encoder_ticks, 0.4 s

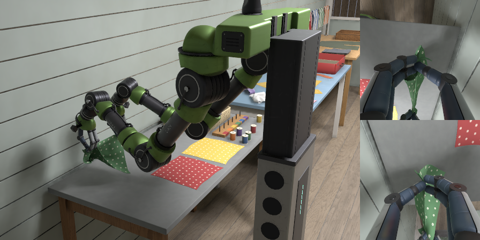R joints -13 32 87 -9 -78 -168, 696 -95 202, 3 0 -100, -100 0 -3, 0, tips 0 3 142, 12 15 145, -12 15 145. L joints -14 32 87 -9 -77 -168, 697 91 198, 4 0 -100, 100 0 4, 0, tips 0 -2 140, 12 -13 144, -12 -12 144. Torso joints 645. Base. Camera -451 1225 897, 49 -80 -35, -85 -52 -1
1899,2415,3041,1948,1157,135,0,0,3,142,12,15,145,-12,15,145,1894,2413,3035,1945,1167,137,0,0,-2,140,12,-13,144,-12,-12,144,645,0,0,2048

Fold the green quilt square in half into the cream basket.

1902,2466,3072,1944,1089,117,0,0,11,137,12,6,142,-12,7,142,1894,2463,3071,1943,1100,123,0,0,-24,124,12,7,135,-12,8,134,645,0,0,2048
